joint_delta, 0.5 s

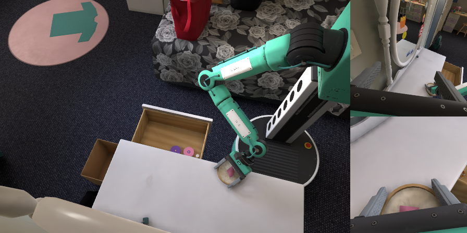R joints -7 47 -40 117 -23 -84 -81, 424 -386 776, 57 -54 -62, -69 -73 0, 91. L joints 71 29 -38 123 -107 73 16, 521 -1 1347, 41 -81 -41, -90 -43 -6, 110. Torso joints 713. Camera 717 -491 1828, -45 -16 -88, -27 96 -4

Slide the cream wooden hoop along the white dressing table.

R482519519556487483526499 L500500500501500500501500
